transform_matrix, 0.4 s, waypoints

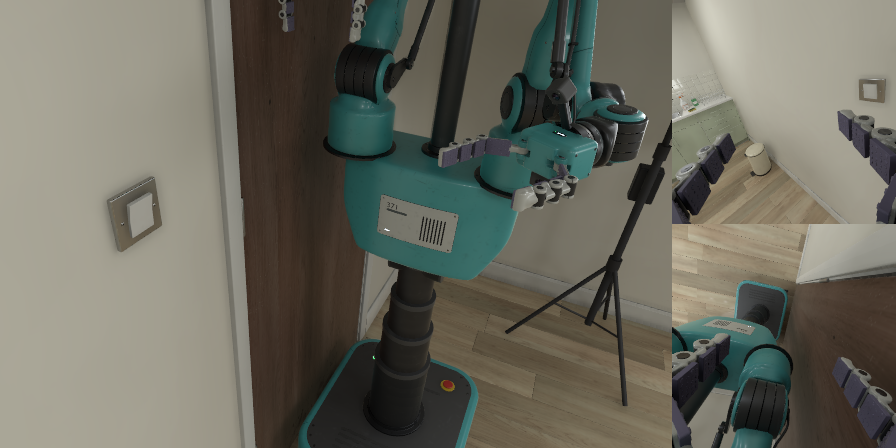R 231 -189 1395, 0 0 -100, 0 -100 0, 116. L 491 152 1321, 81 -58 -7, -58 -81 -3, 116. Camera 1048 219 1583, -78 -34 -53, -43 90 5
right matrix: 1.000 0.000 -0.001 0.231 0.000 -1.000 -0.001 -0.189 -0.001 0.001 -1.000 1.395; gripper: 0.116
left matrix: 0.039 -0.584 0.811 0.491 -0.066 -0.811 -0.581 0.152 0.997 -0.031 -0.070 1.321; gripper: 0.116

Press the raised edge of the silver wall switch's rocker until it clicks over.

right matrix: 1.000 0.000 -0.001 0.231 0.000 -1.000 0.000 -0.189 -0.001 0.000 -1.000 1.395
left matrix: 0.111 -0.681 0.724 0.508 -0.115 -0.732 -0.672 0.101 0.987 -0.009 -0.160 1.304; gripper: 0.043
